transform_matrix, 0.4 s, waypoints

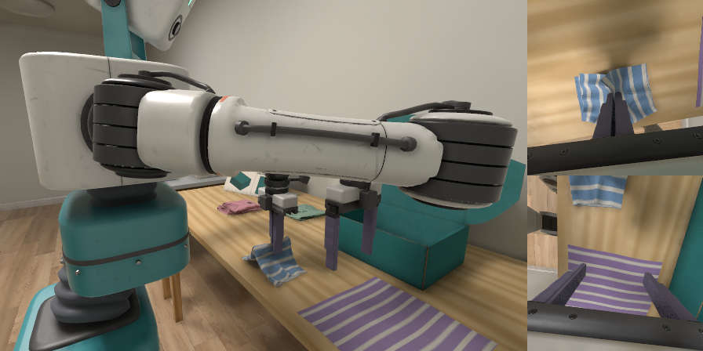R 464 -189 107, 0 0 -100, 100 3 0, 110. L 405 17 53, 0 0 -100, -2 -100 0, 3. Base. Camera 3 -558 405, 52 83 -20, 85 -53 0
right matrix: -0.029 1.000 0.000 0.464 1.000 0.029 0.003 -0.189 0.003 0.000 -1.000 0.107; gripper: 0.110
left matrix: 1.000 -0.024 -0.003 0.405 -0.024 -1.000 0.002 0.017 -0.003 -0.002 -1.000 0.053; gripper: 0.003
base: 0.000 0.000 0.000

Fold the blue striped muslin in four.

left matrix: 1.000 -0.024 -0.004 0.405 -0.024 -1.000 0.002 0.017 -0.004 -0.002 -1.000 0.063; gripper: 0.000
